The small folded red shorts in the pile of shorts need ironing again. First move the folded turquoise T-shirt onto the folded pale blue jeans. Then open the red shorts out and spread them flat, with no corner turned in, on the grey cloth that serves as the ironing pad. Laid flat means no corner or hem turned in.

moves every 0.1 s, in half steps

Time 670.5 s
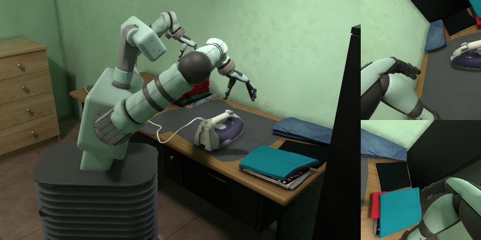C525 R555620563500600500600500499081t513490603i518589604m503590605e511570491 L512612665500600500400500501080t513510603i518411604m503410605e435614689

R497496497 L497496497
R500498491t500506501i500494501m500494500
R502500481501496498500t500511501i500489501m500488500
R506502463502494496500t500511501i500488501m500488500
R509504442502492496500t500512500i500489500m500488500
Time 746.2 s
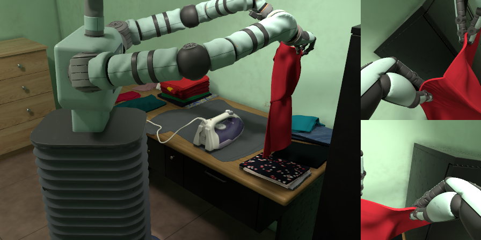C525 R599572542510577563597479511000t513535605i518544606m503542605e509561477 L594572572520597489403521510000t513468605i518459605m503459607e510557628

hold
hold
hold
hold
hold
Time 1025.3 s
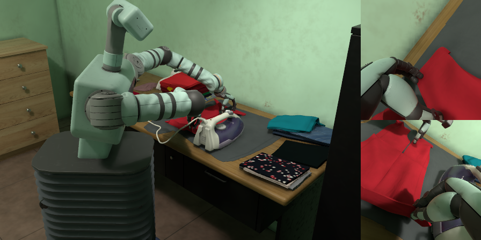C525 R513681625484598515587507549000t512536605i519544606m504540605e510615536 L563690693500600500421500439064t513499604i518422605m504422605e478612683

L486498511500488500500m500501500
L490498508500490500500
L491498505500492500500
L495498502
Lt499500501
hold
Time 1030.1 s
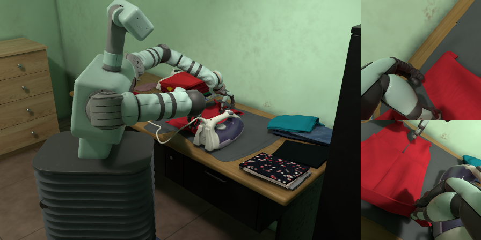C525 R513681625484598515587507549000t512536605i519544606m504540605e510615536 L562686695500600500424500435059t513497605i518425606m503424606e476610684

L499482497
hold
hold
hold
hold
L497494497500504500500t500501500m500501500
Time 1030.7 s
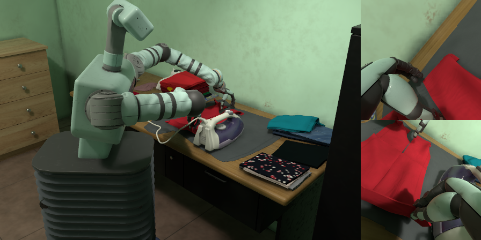C525 R513681625484598515587507549000t512536605i519544606m504540605e510615536 L562684695500600499423500436068t513501605i518420606m503420605e476609684

Ri495467479 L500494496500510500500t500495500i500505500m500507500
L502494495502516501500t500490500i500511500m500512500
L503494493500522500500m500511500
L504494491500528500500t500491500i500508500m500505500
L504494491500532500500t500498500m500503500
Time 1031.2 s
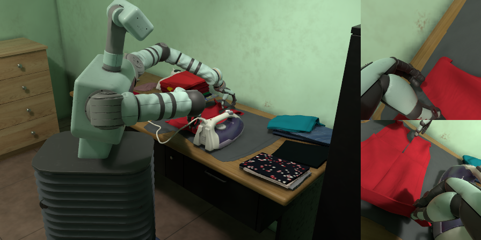C525 R513681625484598515587507549000t512536605i519544606m504540605e510615536 L564684693499600500413499451048t513492605i517431606m503432605e475608684

L505494489500534500500t500498500
L505494489500536500500t500498500
L505494489500536500500
L505492489500534500500i500503500m500501500
L507492490500534500500t501492499i500507499m500504499
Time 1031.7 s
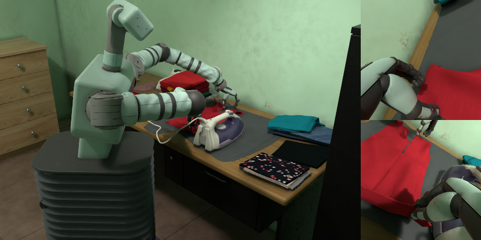C525 R513681625484598515587507549000t512536605i519544606m504540605e510615536 L566683691499600500402499481043t513489605i517433606m503433605e475609684

L507494490501534498500t500498500i500502500m500501500
L505494489501534498500t500500499i500498500m500499500
L505494489500536500500e514520493
L505492489500536500500t500502500
L506492487500534500500
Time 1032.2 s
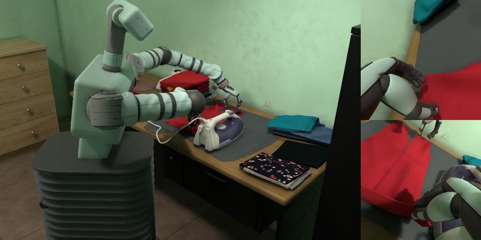C525 R513681625484598515587507549000t512536605i519544606m504540605e510615536 L568682689500600500401500514041t513487604i517434606m503433605e477613683

L505494489500534500500
L506494487498536499500
L505492489499536497500
L507492490501534498500
L507494490502534501500
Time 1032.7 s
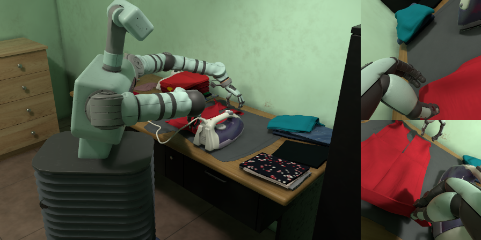C525 R513681625484598515587507549000t512536605i519544606m504540605e510615536 L570682686500600499411501546042t513488605i517434606m503433605e482620680

L505494489502532501500
L505492489500530500500
L502492490500526500500
L501494494500518500500
L500494496500510500500
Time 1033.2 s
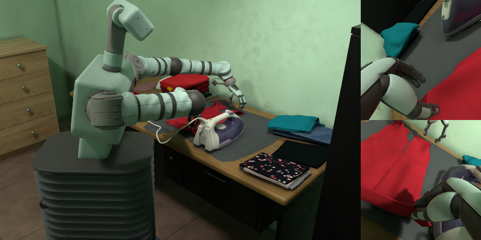C525 R513681625484598515587507549000t512536605i519544606m504540605e510615536 L572681685500600499426501567042t513488605i517434606m503433605e491623674

L498496495
L495496496502502501500
hold
hold
L496500498501498498500
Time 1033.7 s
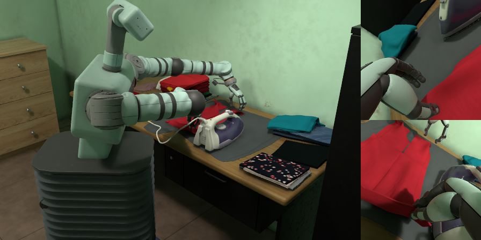C525 R513681625484598515587507549000t512536605i519544606m504540605e510615536 L572681684499600499428500569042t513488605i517434606m503433605e492623673

L495506496503496497500
L495512496507496494500
L495516496507494494500
L494520495507494494500
L494518495508494493500
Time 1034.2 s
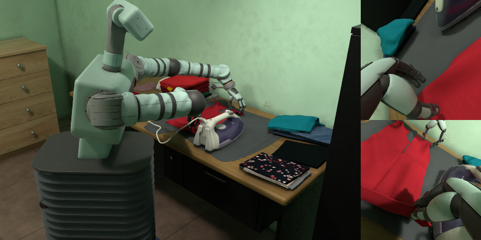C525 R513681625484598515587507549000t512536605i519544606m504540605e510615536 L572686684503600505425499566042t513488605i517434606m503433605e488625676

L494512495505496494500
L496508494502496496500
L497502497501498498500
hold
hold
Lt500494500i500505500m500505500
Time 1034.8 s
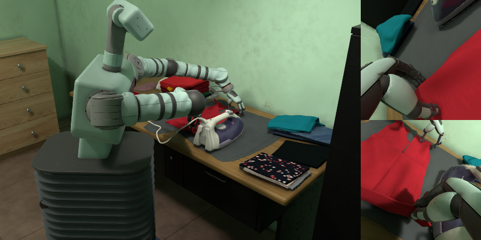C525 R513681625484598515587507549000t512536605i519544606m504540605e510615536 L572689684506600507423500564042t513488605i517434606m503433605e485626677

hold
Li500506500m500505500
Lt500495500i500506500m500505500
Lt500496500i500506500m500505500
Lt500496500i500506500m500505500
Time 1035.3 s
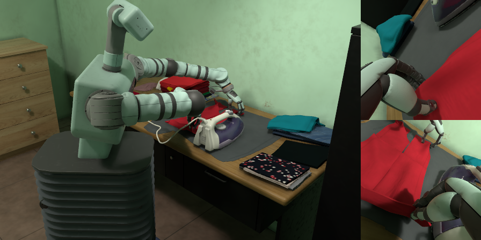C525 R513681625484598515587507549000t512536605i519544606m504540605e510615536 L572689684506600507423500564027t513481605i517442606m503441605e485626677

Lt500495500i500506500m500505500
Lt500495500i500506500m500505500
Lt500495500i500506500m500505500
Lt500495500i500506500m500505500
Lt500495500i500507500m500505500
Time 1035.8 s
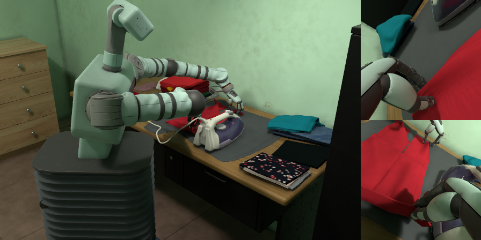C525 R513681625484598515587507549000t512536605i519544606m504540605e510615536 L572689684506600507423500564012t513474605i517451606m503448605e485626677

Lt500495500i500507500m500505500
Lt500495500i500507499m500505500
Lt499494500i500508498m500505500
Lt500493499m500505500
Lt500496499m500506500
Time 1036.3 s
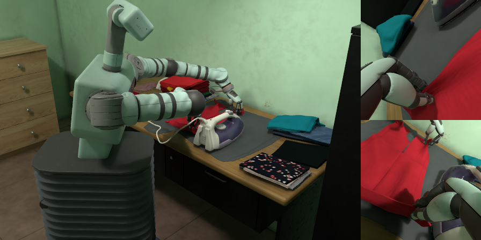C525 R513681625484598515587507549000t512536605i519544606m504540605e510615536 L572689684506600507423500564004t513472606i518456606m503454606e485626677

Li500503499m500506499
Lm500507499
Lt501485496i499509497m501504498
Lt503468486i497519490m501508494
Lt506455474i496528483m502513491
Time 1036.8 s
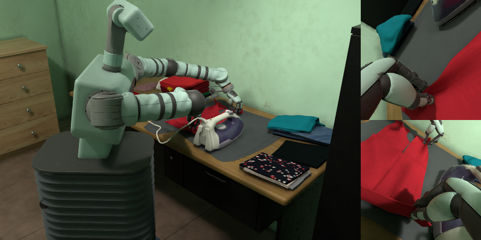C525 R513681625484598515587507549000t512536605i519544606m504540605e510615536 L572689684506600507423500564001t513472606i519457606m503458606e485626677

Ri495467479 Lt507453469i495531480m501515490
hold
hold
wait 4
L498496495
hold
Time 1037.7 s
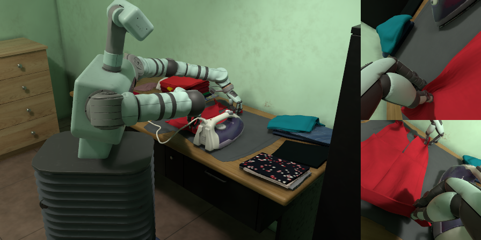C525 R513681625484598515587507549000t512536605i519544606m504540605e510615536 L572689684506600507423500564000t513469605i518456606m504458605e485626677

L499494497
hold
hold
hold
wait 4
L497492497500498496500
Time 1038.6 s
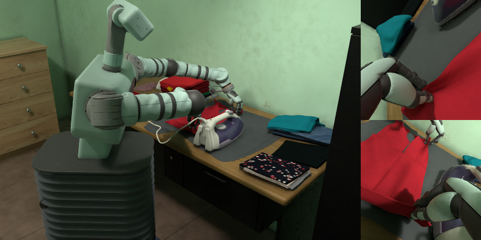C525 R513681625484598515587507549000t512536605i519544606m504540605e510615536 L572688683507600507423501564000t513469605i518456606m504458605e485626677

L497488497497498492500
L497484497493498486500e486500507
L498480495489496480500
L499480493486494474500
L500482491483494470500
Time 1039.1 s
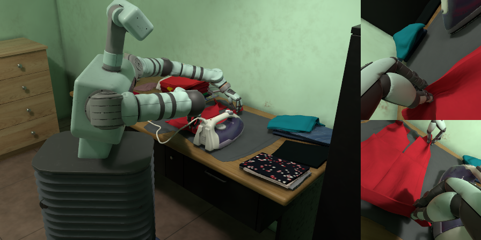C525 R513681625484598515587507549000t512536605i519544606m504540605e510615536 L573685682524597498422520560000t513469605i518456606m504458605e479626680

L502486490483494470500e472544498
L504490491483494470500e476558491
L504494491484496473500e482558485
L504496491487496476500e489554482
L502496492490496482500e492542483
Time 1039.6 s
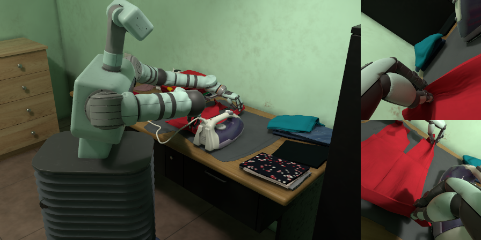C525 R513681625484598515587507549000t512536605i519544606m504540605e510615536 L575683680547587486428547551000t513469605i518456606m504458605e471638679

L499496493494498489500e498530486
hold
L499496497
hold
hold
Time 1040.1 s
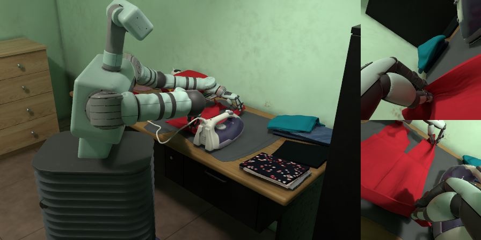C525 R513681625484598515587507549000t512536605i519544606m504540605e510615536 L575683680550585485429550550000t513469605i518456606m504458605e471642678

Lt506456470
hold
hold
hold
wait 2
L499496497501502498500
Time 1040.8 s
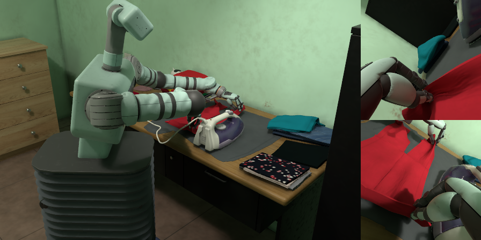C525 R513681625484598515587507549000t512536605i519544606m504540605e510615536 L575683680550585485429550550000t513469605i518456606m504458605e471642678

L501498494503506497500e513514486
L502500492507512494500
L502502490507516494500
L504506491505516494500
L503510493505514494500
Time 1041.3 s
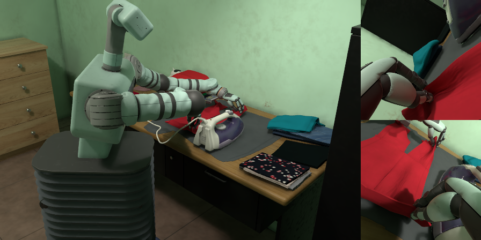C525 R513681625484598515587507549000t512536605i519544606m504540605e510615536 L577685678552584483439551561000t513469605i518456606m504458605e475645674

L498510495504508495500
L495510498503504499500
L493508501
L492504503e509510489
L493500501e507510490
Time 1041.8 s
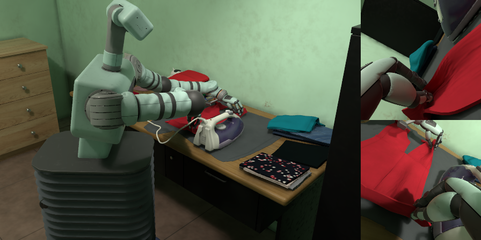C525 R513681625484598515587507549000t512536605i519544606m504540605e510615536 L576688678552583483441550564000t513469605i518456606m504458605e477647672

L493500501e505506494
Le507504494
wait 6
Lt506457471
L496494498t504467481i497523488m500507495
Lt500494496i499499498m500489499
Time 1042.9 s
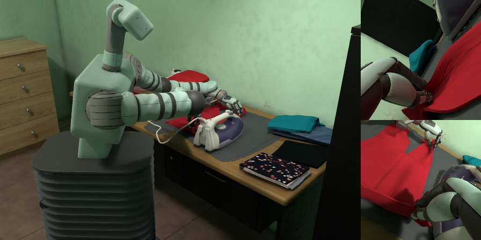C525 R513681625484598515587507549000t512536605i519545606m504540605e510615536 L576689679552583483441550563000t513469605i518455606m504458605e477648671

Ri495467479 L499494497502500501500t499517499i499480500m500475500
L499492497t500522499i499477499m501478500
Lt500525500i500475498m501480500
L496494498i500488499m500492500
Lt500515500i500497500
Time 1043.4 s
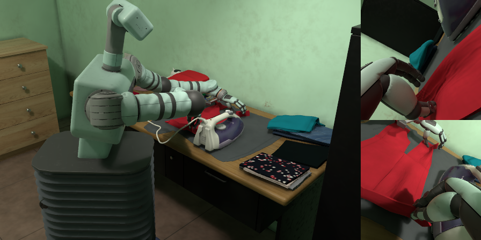C525 R513681625484598515587507549000t512536605i519544606m504540605e510615536 L576688679552584483441549564041t513484603i518430605m504431605e477647671

L496498498501500503500t500513500
R498498499 L496498498t500513500
L497498501t501513500
L497498501
L496498500499502502500t501511501
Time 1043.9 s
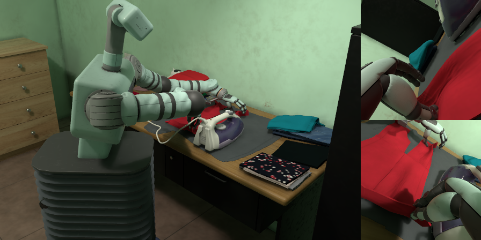C525 R513681625484598515587507549000t512536605i519544606m504540605e510615536 L576687679551584484441548564046t513490603i517431606m503431605e477646672

L496498500
L496498500502500501500
L497498501t501510500
L497498503
L494498504499500502500
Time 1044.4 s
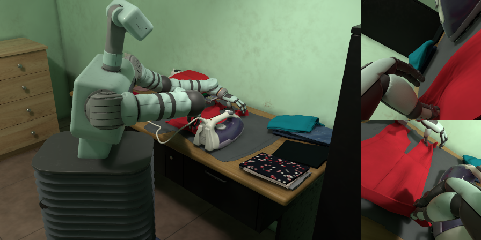C525 R513681625484598515587507549000t512536605i519544606m504540605e510615536 L576687679550585484441547565047t513491605i517431606m503431605e478646672

L490498507
L489498510
L488498512t500508499
L486498511
L487494509501498503500
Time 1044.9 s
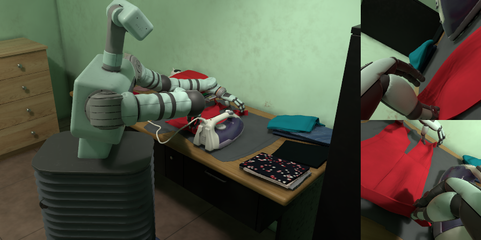C525 R513681625484598515587507549000t512536605i519544606m504540605e510615536 L574686682550585483440547565048t513492604i517431606m503431605e477645673

L490486508500498504500t499506500
L493472506499498506500
L494460504499496511500t499499500
L490456502500494513500t500494500
L486452502500492513500t500493500
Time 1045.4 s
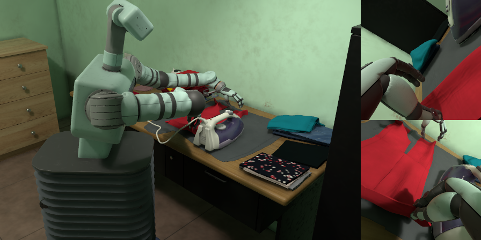C525 R513681625484598515587507549000t512536605i519544606m504540605e510615536 L572680684543589485434542563052t512496604i517431606m503431605e474640677

L477450503498488514500
L471452502498486514500t500497500
L474462504499488511500
L481472502499492506500e484470515
L490484498
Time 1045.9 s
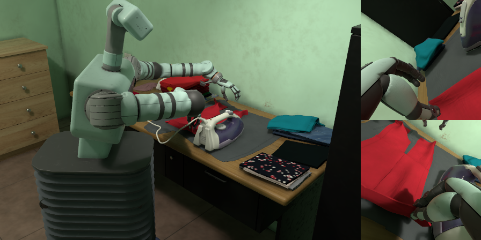C525 R513681625484598515587507549000t512536605i519544606m504540605e510615536 L566670686534593489424534555047t513491604i517431606m503431605e465631684

L495492498
hold
hold
L506502501499500497500
L514510502499500493500
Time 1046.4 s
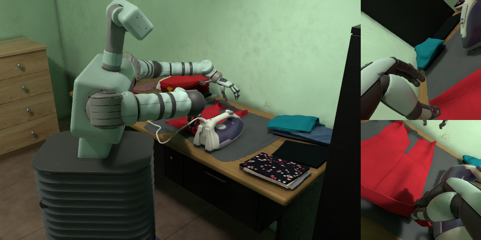C525 R513681625484598515587507549000t512536605i519544606m504540605e510615536 L566670686534593488424535554047t513491604i517431606m503431605e466631684

L527522504501502489500
L539528507500502485500
L542532508500502485500
L539532507500502485500
L527528504501502487500
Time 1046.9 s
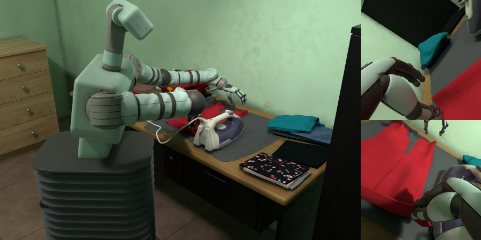C525 R513681625484598515587507549000t512536605i519544606m504540605e510614536 L577678688545588486430545556047t513491604i517431606m503431605e478639675

L516524503502500492500
L508520502
L503518499
L498516499
L496514498
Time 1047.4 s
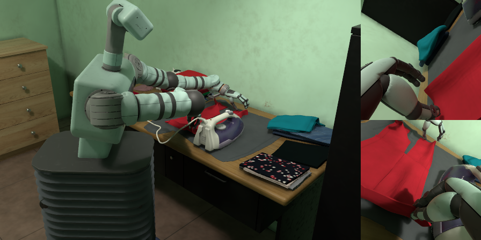C525 R513681625484598515587507549000t512536605i519544606m504540605e510614536 L580685689549586486432547556047t513491604i517431606m503431605e487640669

L496506498
L496500500
L490496502
L488496503
L487496505
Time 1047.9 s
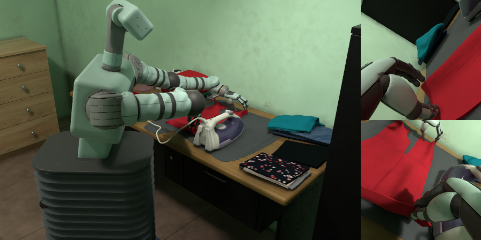C525 R513681625484598515587507549000t512536605i519544606m504540605e510615536 L579687690548586487432547556045t513489604i517431606m503431605e488640669

L486494507
L485494509
L485494509t500503501
L486494507
L486492507t500503500
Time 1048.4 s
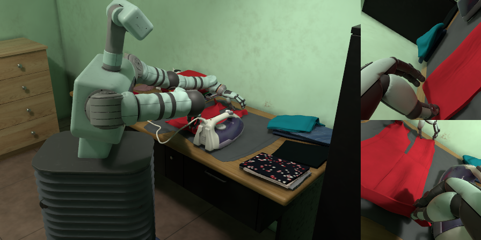C525 R513681625484598515587507549000t512536605i519544606m504540605e510615536 L576687693548586487432547556045t513489605i517431606m503431605e487639670

L488484503
L489474499t499503500
L488462497501498503500t500501500
L484454497501494507500t500499500
L478448494502490514500
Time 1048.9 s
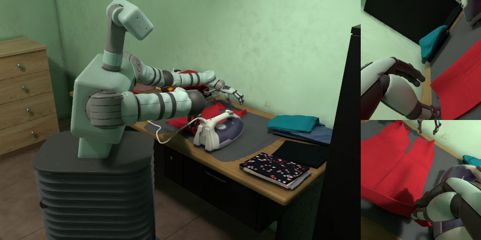C525 R513681625484598515587507549000t512536605i519544606m504540605e510614536 L574680695546588488429544555048t513492605i517431606m503431605e478639675

L477446494503488517500e454464538
L481456493502488514500
Ri495467479 L486470496501492512500
L493482497
hold
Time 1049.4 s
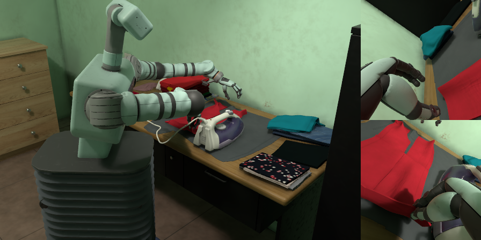C525 R513681625484598515587507549000t512536605i519544606m504540605e510615536 L570671694536593494420534549047t513491605i517431606m503431605e469631683

hold
L496496498
L497496497500500500500
L505500489502498505500
L513504482503498512500
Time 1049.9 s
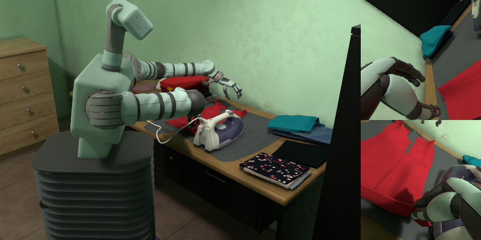C525 R513681625484598515587507549000t512536605i519544606m504540605e510614536 L570672693534594494419533549047t513491605i517431606m503431605e470631682

L524508471504498520500
L532512464506496525500
L534516465509496528500
L531520470507496527500
L525526479507496523500
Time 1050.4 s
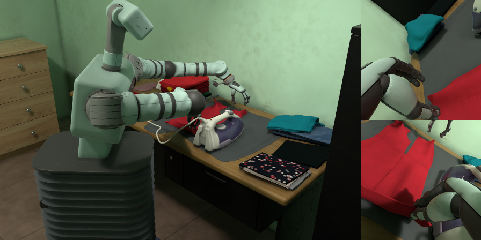C525 R513681625484598515587507549000t512536605i519544606m504540605e510614536 L578677686512599500413510548047t513490605i517431606m503431605e484628676

L517530488508496517500
L507526494506498511500
L498520499503500508500
L492516503
L489512506
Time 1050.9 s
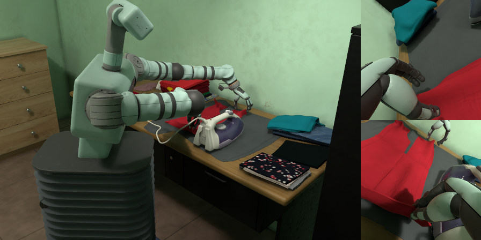C525 R513681625484598515587507549000t512536605i519544606m504540605e510614536 L580685685501600504411499547047t513490605i517431606m503431605e493629670

L486508507
L486506507
L489504506
L489504506
L489504506
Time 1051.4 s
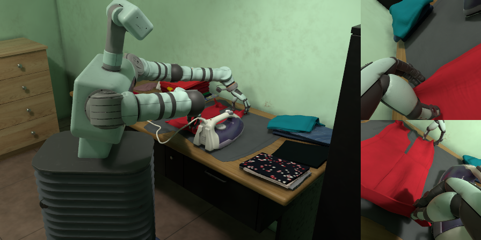C525 R513681625484598515587507549000t512536605i519544606m504540605e510614536 L578688688501600504411499546047t513490605i517431606m503431605e491631671

L489502506
L489502504
L490504502m500501500
L491502500
L494500499
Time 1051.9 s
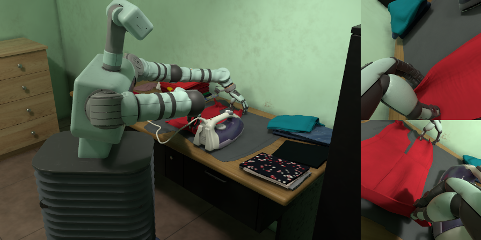C525 R513681625484598515587507549000t512536605i519544606m504540605e510614536 L576690690501600504411499546046t513490605i517431606m503431605e490631671

L494498499
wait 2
Li501501500
hold
L497496497t500506500i501495500m500495500
Lt500513500i500489500m500490500
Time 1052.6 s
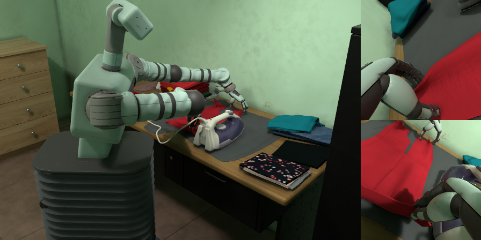C525 R513681625484598515587507549000t512536605i519544606m504540605e510615536 L576690690501600504411499546050t513491605i518429606m503429605e490632671

Lt500514499i500488499
L497496497t500513499i499494500
hold
Lt500505499i500501500
Lt500501500
L500496496t500490502i500505501m500503500
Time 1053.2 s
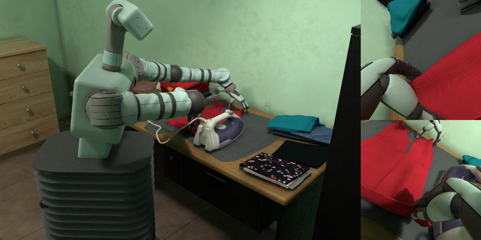C525 R513681625484598515587507549000t512536605i519544606m504540605e510614536 L576690690501600504411499546071t513506604i518421605m503422605e491632671

Lt501480502i500510501m500506500
L501496494t501477501i499511501m500507500
L502496495t501483500
L502498495t501492499i500503499
L502498495t500497499i500502499m500504500
